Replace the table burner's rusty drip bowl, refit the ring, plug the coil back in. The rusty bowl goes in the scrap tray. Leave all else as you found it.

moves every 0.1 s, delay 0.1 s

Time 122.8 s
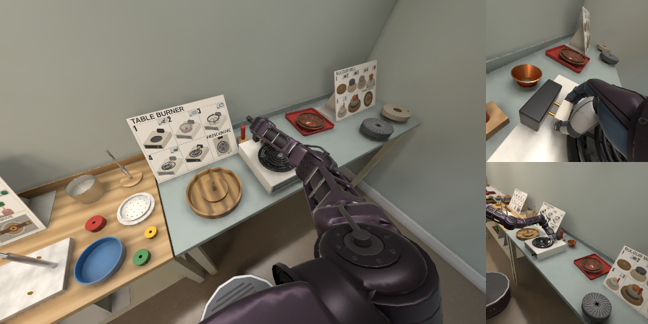C548 R530632407483594531588500548034t511516604i517562605m503563606r473610591l467599577e551586323 E471549

hold
hold
R498499500
R500499497
R501498496
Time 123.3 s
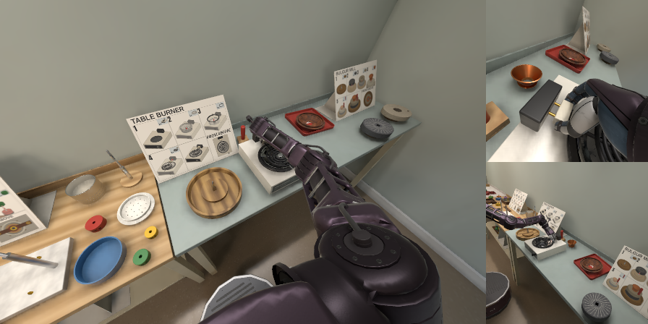C548 R530633406483593531588500548034t512516604i517562605m503563606r473610591l467599577e552586323 E471549

R501498495
R501497495
hold
R500498499
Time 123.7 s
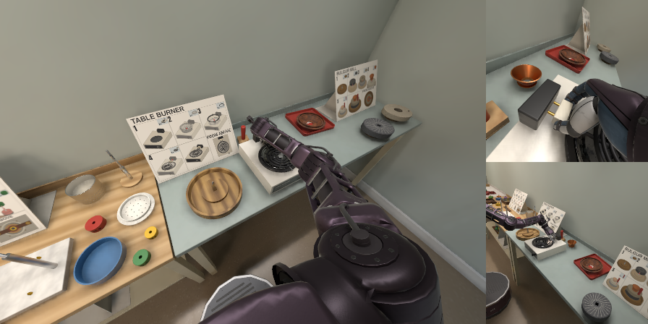C548 R531632405483593531588500548034t513516604i517562605m504563606r473610591l467599577e554586322 E471549

R499499501
R498499502
R497499503
R497499504
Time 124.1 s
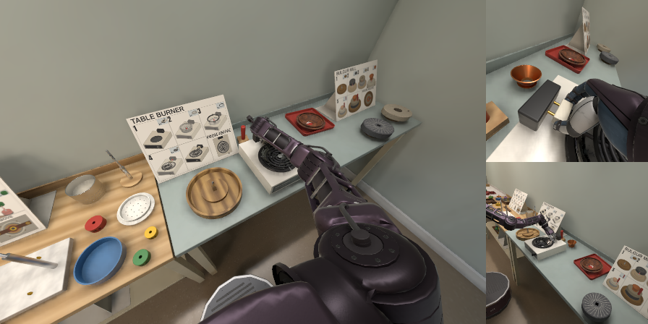C548 R530632406483593531588500548034t513516604i517562605m504563606r473610591l467599577e553586322 E471549

R496498504
hold
R499499501
R500499499
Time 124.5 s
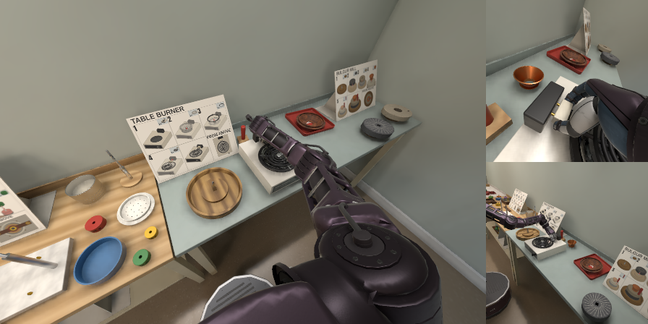C548 R529632407483593531588500548034t513516604i517562605m504563606r473610591l467599577e551586323 E471549

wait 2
R499500501
R497500503500501500500
R496500505500502500500
R496500505
